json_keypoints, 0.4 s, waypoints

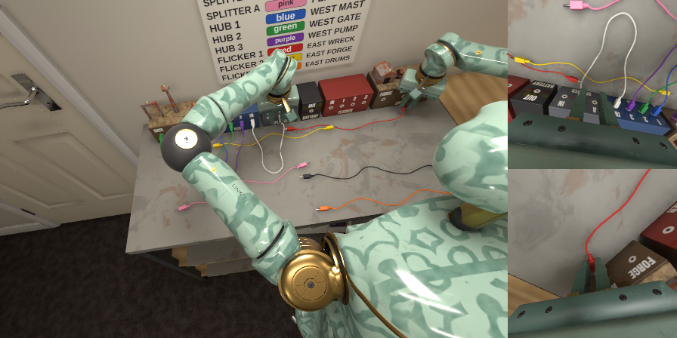R 618 -223 53, 12 0 -99, 56 83 6, 11. L 603 213 105, 17 0 -99, 0 100 0, 22. Base. Camera 83 296 692, 51 2 -86, -13 -99 -9
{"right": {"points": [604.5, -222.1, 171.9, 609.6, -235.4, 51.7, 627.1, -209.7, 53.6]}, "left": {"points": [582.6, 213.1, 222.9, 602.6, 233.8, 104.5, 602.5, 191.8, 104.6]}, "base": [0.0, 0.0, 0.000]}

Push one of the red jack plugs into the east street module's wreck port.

{"right": {"points": [606.4, -234.8, 173.5, 614.7, -244.4, 53.7, 621.1, -225.5, 54.3]}, "base": [0.0, -0.2, 0.000]}
